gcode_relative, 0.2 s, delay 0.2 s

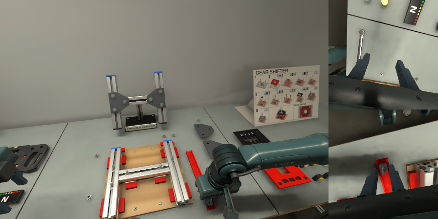R 282 -199 882, 0 0 -100, -1 100 0, 26. L 349 336 992, 0 0 -100, 100 0 0, 58. Base. Camera 115 -16 1382, 79 -15 -59, -18 -98 0

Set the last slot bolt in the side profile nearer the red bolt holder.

T1 G91 G1 X0.0 Y0.0 Z0.0 A0.0 B0.0 C0.0 S0.0
